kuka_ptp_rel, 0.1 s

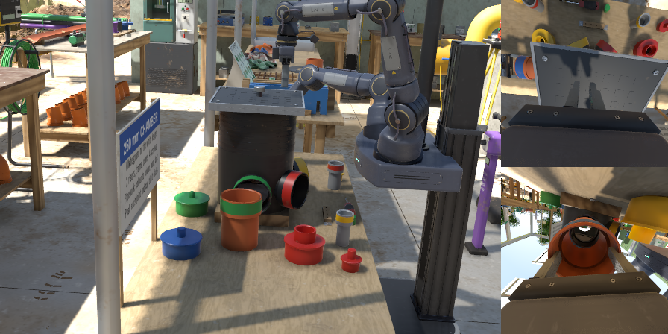R joints 35 79 7 57 46 90 21, 532 -196 788, 0 100 -6, -95 -2 -31, 92. L joints -30 21 -7 84 -16 83 -151, 446 116 1101, 0 1 -100, -4 100 1, 18. Torso joints 496. Base. Camera 440 2048 1420, 5 -95 -30, -100 -7 4

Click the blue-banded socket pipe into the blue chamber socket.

R: PTP_REL {A1 0.21, A2 0.89, A3 0.36, A4 -0.03, A5 0.35, A6 -0.15, A7 -0.69}
R: GRIP(93.6)
